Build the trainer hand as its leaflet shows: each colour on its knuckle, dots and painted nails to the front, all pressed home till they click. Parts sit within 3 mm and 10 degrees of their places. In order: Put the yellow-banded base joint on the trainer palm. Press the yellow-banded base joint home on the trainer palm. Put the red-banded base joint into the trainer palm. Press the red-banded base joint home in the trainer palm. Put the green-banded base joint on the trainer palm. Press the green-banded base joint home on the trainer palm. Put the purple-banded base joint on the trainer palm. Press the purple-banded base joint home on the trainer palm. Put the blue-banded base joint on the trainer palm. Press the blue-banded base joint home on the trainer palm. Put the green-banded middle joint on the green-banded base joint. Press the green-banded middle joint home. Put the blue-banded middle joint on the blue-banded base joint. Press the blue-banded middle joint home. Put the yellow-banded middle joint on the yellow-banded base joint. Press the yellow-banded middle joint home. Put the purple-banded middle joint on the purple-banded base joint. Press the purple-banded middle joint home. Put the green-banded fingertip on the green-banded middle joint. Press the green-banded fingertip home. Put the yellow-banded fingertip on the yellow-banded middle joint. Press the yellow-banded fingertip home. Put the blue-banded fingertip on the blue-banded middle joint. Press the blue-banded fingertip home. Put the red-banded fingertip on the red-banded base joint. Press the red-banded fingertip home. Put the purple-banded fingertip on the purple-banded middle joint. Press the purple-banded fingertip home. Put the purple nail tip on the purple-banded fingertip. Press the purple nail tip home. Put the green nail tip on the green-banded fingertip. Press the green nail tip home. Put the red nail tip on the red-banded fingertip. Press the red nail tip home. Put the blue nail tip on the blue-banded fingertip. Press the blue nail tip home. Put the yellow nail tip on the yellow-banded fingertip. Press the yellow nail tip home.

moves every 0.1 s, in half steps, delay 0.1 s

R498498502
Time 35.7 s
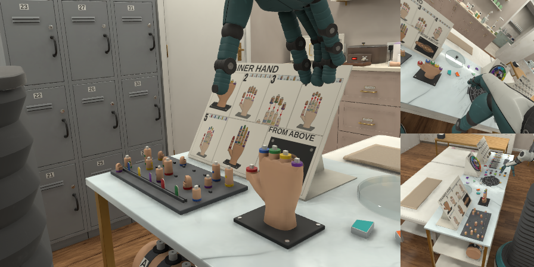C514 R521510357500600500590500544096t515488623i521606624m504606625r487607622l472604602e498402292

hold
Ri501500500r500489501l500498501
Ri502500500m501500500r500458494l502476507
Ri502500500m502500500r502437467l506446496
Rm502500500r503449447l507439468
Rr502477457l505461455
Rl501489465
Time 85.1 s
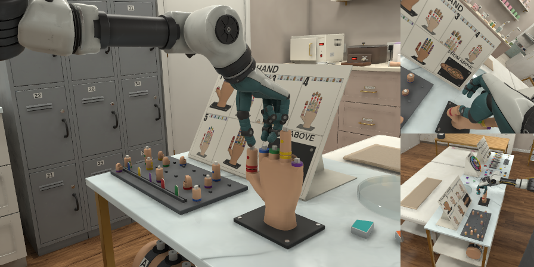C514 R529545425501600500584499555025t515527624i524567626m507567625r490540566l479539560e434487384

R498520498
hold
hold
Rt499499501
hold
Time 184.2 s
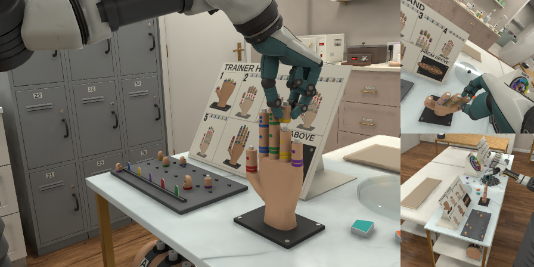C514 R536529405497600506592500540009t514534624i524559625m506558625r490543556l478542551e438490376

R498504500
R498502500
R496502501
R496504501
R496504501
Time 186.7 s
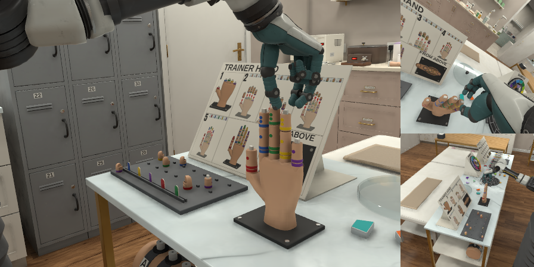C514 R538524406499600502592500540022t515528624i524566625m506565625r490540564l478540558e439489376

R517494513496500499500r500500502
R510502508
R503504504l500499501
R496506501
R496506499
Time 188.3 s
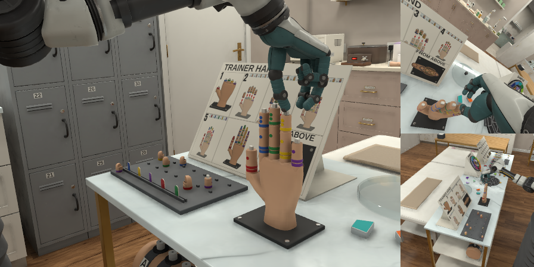C514 R541526407500600500592500540021t515530624i524566625m506565625r490540566l478539560e441489384

R496520501t500497501i500499500
R494520499
hold
R494520499
R496516501t500495501
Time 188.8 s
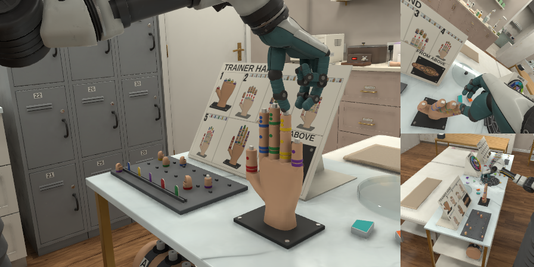C514 R540526407500600500592500540019t515531624i524565625m506565625r490540566l478539560e441489383

R498508502
R501498504t499494502
R501486504t499494502
R495470507
R486452511500498498500
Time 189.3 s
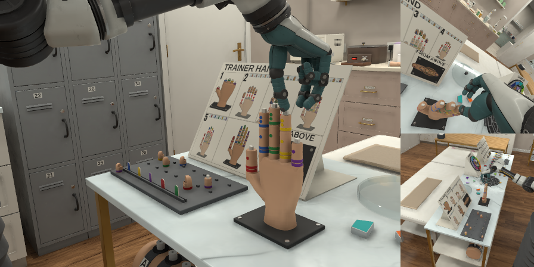C514 R541525407499600500592501540024t515526625i524565625m506565625r490540566l478539560e441489383

R469450529500494498500t500502499
R450464555500488500500t500503499
R437496572500484500500t500503499
R434532577500482500500
R437560574500480500500
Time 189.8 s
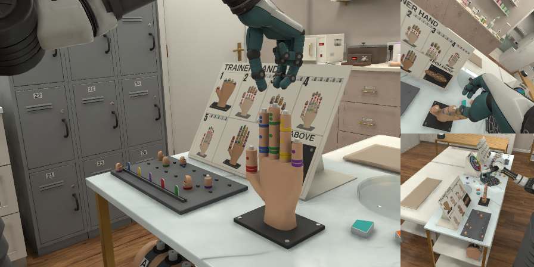C514 R532519418500600499588500547022t515528625i524565625m506565625r490540566l478539560e439491381

R442572569502480502500
R446578564502480502500
R447582560500482500500
R449582559500482500500
R449584559500482500500
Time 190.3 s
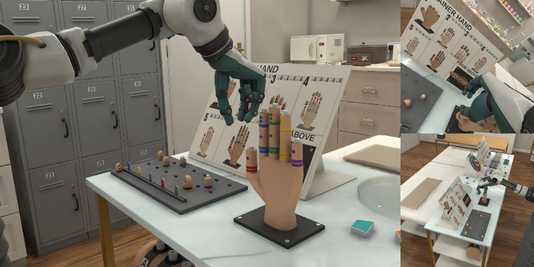C514 R518538434500600500579500561022t515528625i524565625m506565625r490540566l478539560e429503387

R450584555500482500500
R450586555500480500500
R455582552500482500500
R462570544500486500500
R472554532500490500500
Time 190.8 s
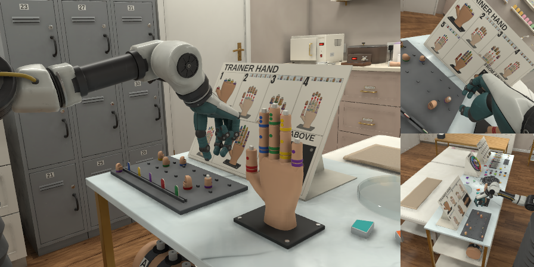C514 R507559448499600500569501572022t515528625i524565625m506565625r490540566l478539560e419512397

R480538520
R488524513500496498500
R493512506
hold
R498498500
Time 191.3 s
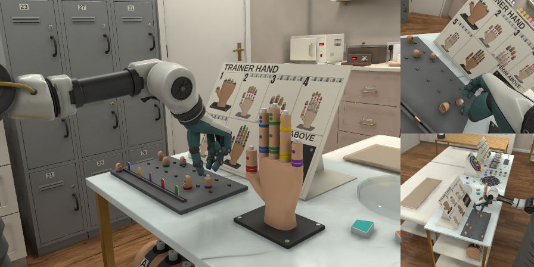C514 R504567451500600500566500575022t515528625i524565625m506565625r490540566l478539560e416514402

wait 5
R498508500502500500500
R498520500
R498528500
R500526502
R498520502500498500500
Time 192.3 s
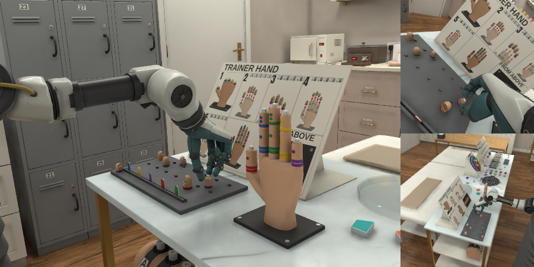C514 R504571451500600500566500575022t515528625i524565625m506565625r490540566l478539560e416514403

R498512500
hold
hold
hold
hold
hold
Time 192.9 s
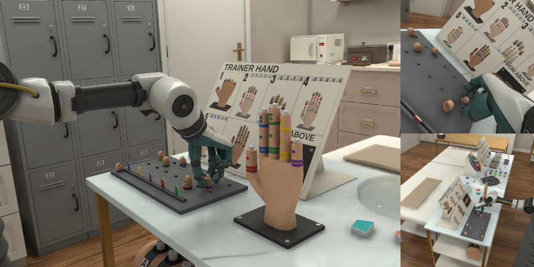C514 R504574452500600501565500576022t515528625i524565625m506565625r490540566l478539560e416514404

hold
R500498500
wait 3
Rt500505500i500495500m500496500
hold
Rt500505500i500495500m500496500
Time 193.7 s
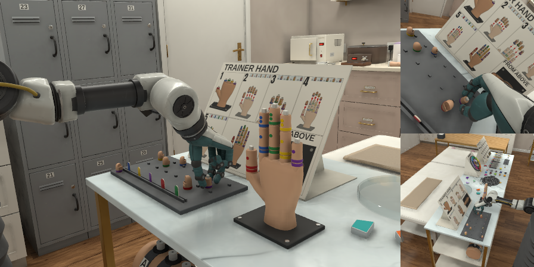C514 R504574451500600500565500576018t515530625i524562625m506564625r490540566l478539560e416514404

Rt500505500i500495500m500495500
Rt500505500i500495500
Rt500500499i499500500m500495500
Rt500499499m500495500
Rt500504499i499496499m501500500
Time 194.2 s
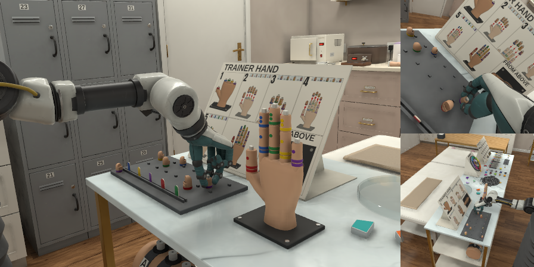C514 R504574451500600501565500576011t515533625i524559626m506558626r490540566l478539560e416514404

Rt501511498i499493499m500499499r500500499l501500499
Rt501515496i499492498m500498498r500500497l501500497
Rm500496498
Rr500500497l501500497
R498496500t503512497r500500497l501500497
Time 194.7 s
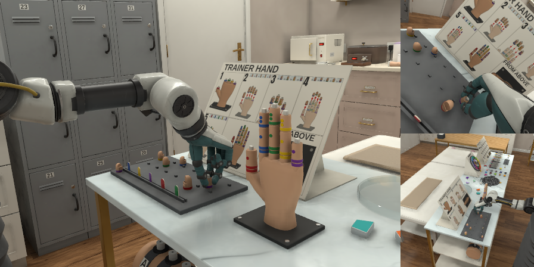C514 R504574451500600501565500576008t514535624i524558626m506558625r490540563l479539557e416514404

R498490500i498492497
R496480501r500500497l500500498
R498470500t503513496m499495498r500500497l500500498
R496462501l500501498
R498456500t503514496i499491497r500501498l500501498
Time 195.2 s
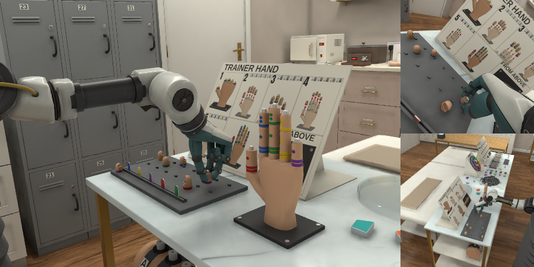C514 R504571451500600500565500576008t514535625i524558626m506557625r490540559l479539553e416514403

R498456500
R498470500r500501499l500501499
R498486500i497490497m500496498r499501499
Rt503514495i497490496l500501499
hold
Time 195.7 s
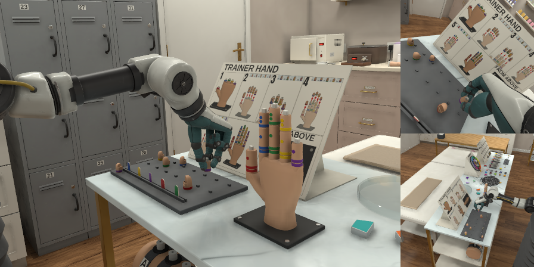C514 R504564451500600500565500576007t515535625i525559626m506556625r490541557l479541552e416514401

Ri498489496r500501499l500501499
R498498500500508500500t503515495
R498498500500520500500i497489496r500502499
R496502503500536500500
R496502503500548498500
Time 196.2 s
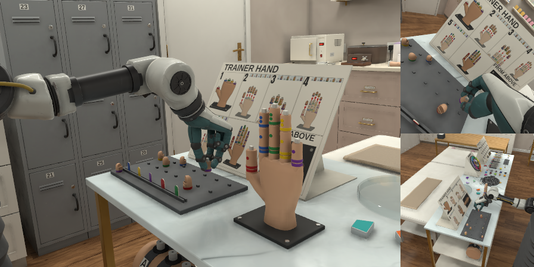C514 R504565451500600501571500570007t515536624i525559626m506556625r490543556l478542551e415514401

R495506503500560498500
R494506501500566498500
R496506501500570498500
R498506502500570498500
R498506502500572498500
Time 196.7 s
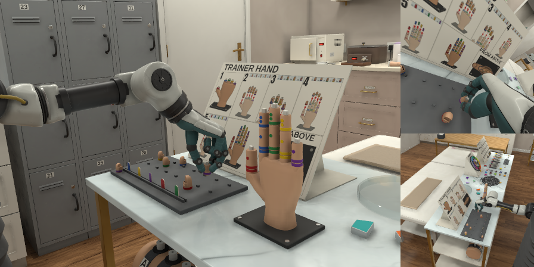C514 R504567451501600501597499525007t515536624i524559626m506556625r490543556l478542551e408518409

R496508503500572498500
R496508501500572498500
R496506503500572498500
R496506501498570500500
R496506503498572500500
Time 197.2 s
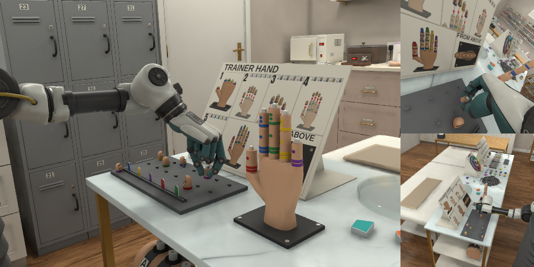C514 R503569452502600500594498466007t515536624i524559626m506556625r490543556l478542551e407517422

R498506500498570498500
R496506503500570498500i498487495
R496508501500556498500
R498510500500530500500
R496512499
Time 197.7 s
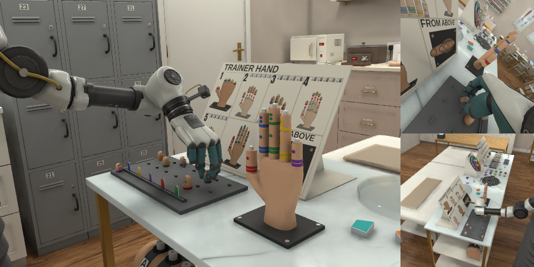C514 R503572452502600498563497422006t515536624i525558626m506556625r490543556l478542551e415509434

R498508498
R496506501500500500500
R498502502
hold
hold
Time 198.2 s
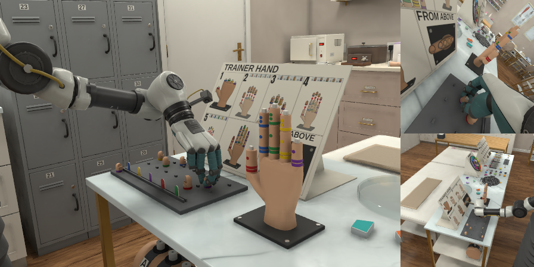C514 R503574452502600498562498422006t514536624i525558626m506556625r490543556l478542551e417507436

hold
Rt503511497i497491497m500497499
Rt501504499i499497499m500499499
Rt500499500i500501500m500501500
Rt500497500i500503500m500503500
Rt500495500i500505500m500505500
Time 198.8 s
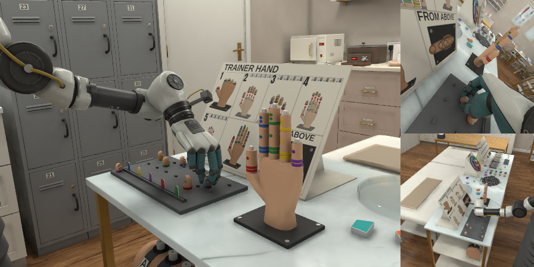C514 R503574452502600498562498422009t514534625i525559626m506557625r490543556l478542551e417507436

Rt501493499i500507499m500509500r500498504l500498504
Rt501496500i499505500m500506501r500499504l500499503
Ri499502500r500498507l501498506
Rr500500504l501499502
Ri499499500r500500503l500500502
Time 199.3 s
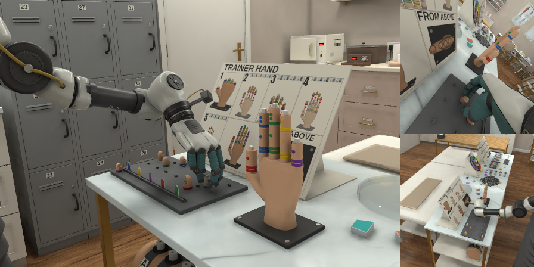C514 R503574452502600498562498422023t515528624i525566626m506565625r490541560l478540554e417507436

Rr500500502l500500502
Rr500500502
Rr500500502
R498490498r500500502l500500502
R498480498r500499501
R498470500r500499501l501500501
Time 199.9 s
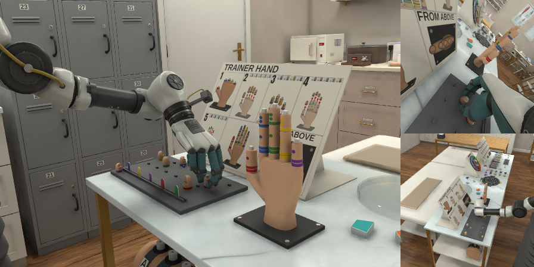C514 R503574452502600498562498422022t515528625i524565626m506565626r490541565l478539558e417507436

R498466500500496500500
R496474501500472500500
R496486501500444500500
R496492499500426500500
R498492498500424500500
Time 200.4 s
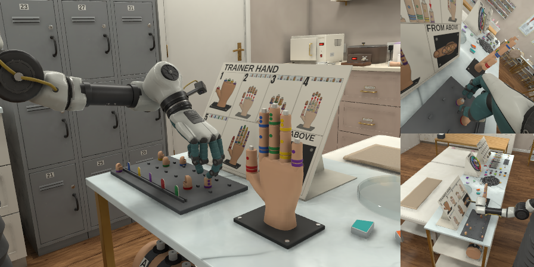C514 R503569452502600499575498434022t515528625i524565626m506565626r490540566l479539559e412511431

R500492498500424500500
R500492500500422500500
R498492500500422500500
R498494500500424500500
R498494500500424500500
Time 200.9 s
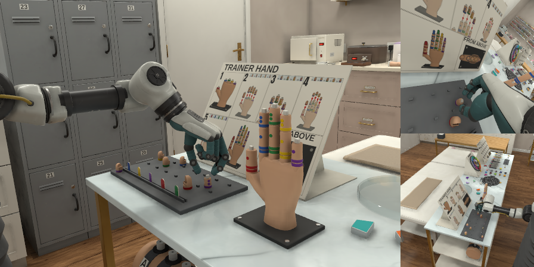C514 R503568452501600500600499493022t515528625i524565626m506565626r490540566l479539559e406518418

R500492500500424500500
R498492500500422502500
R500492500500422502500
R500494500500422502500
R500494500500422502500
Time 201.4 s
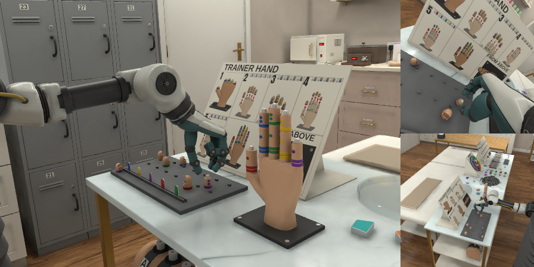C514 R503567452501600500584499555022t515528625i524565626m506565626r490540566l479539559e410517405

R500492500500422502500
R498492500500426502500
R500492500500434500500
R500494500500444500500
R500498500500464502500
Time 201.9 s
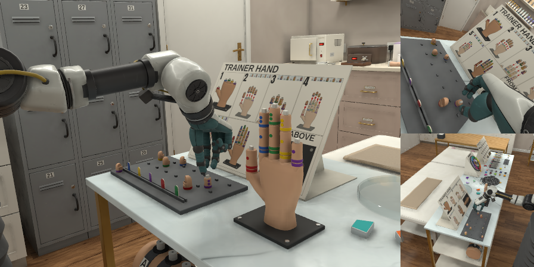C514 R504566452501600500535500594022t515528625i524565626m506565626r490540566l479539559e423510401

R500502500500482502500
R498504500500494500500
R498502498
hold
R498498500
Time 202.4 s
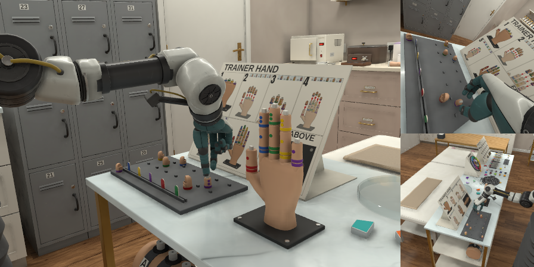C514 R504567452500600500519500598022t515528625i524565626m506565626r490540566l479539559e427507403

hold
hold
hold
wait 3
R496508499
R493518497
